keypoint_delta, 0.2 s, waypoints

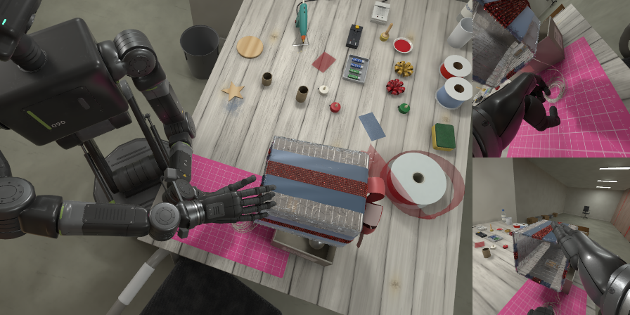R 8 819 238, 41 74 53, 90 -41 -13, 18, tips 56 104 75, 27 144 97, 2 131 119, -18 136 107, -40 121 87. L -39 1076 221, 14 99 -1, -99 14 6, 15, tips 17 -26 107, 17 -68 108, 6 -44 74, -10 -40 66, -22 -39 60. Camera 1107, 0 93 37, 100 1 0

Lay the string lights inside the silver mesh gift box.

R501504499501497502493502502t500500500i500500500m497492503r501500499l500500500 L500500500496501500505500500t500501500i500500500m499500500r499500500l501500500
